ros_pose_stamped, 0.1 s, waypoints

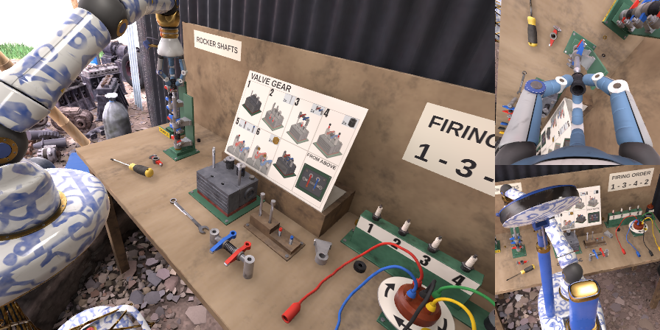R 594 278 303, 1 1 -100, 100 1 1, 19, tips 0 -17 146, 15 9 146, -15 9 146. Base. Camera 85 -620 609, 61 58 -54, 72 -69 7
pose: {position: {x: 0.5937, y: 0.2775, z: 0.3032}, orientation: {x: -0.702, y: -0.712, z: -0.004, w: 0.000}}
gripper: {position: 0.0187}
thumb: {thumb_x: 0.0000, thumb_y: -0.0166, thumb_z: 0.1460}
index: {index_x: 0.0154, index_y: 0.0088, index_z: 0.1463}
middle: {middle_x: -0.0153, middle_y: 0.0088, middle_z: 0.1463}
base: {forward: 0.0000, left: 0.0000, turn_left: 0.000}

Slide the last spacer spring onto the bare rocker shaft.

pose: {position: {x: 0.5937, y: 0.2775, z: 0.2882}, orientation: {x: -0.700, y: -0.715, z: -0.005, w: 0.000}}
gripper: {position: 0.0042}
thumb: {thumb_x: 0.0000, thumb_y: -0.0040, thumb_z: 0.1400}
index: {index_x: -0.0007, index_y: -0.0008, index_z: 0.1370}
middle: {middle_x: 0.0008, middle_y: -0.0008, middle_z: 0.1370}
base: {forward: 0.0000, left: -0.0001, turn_left: 0.000}
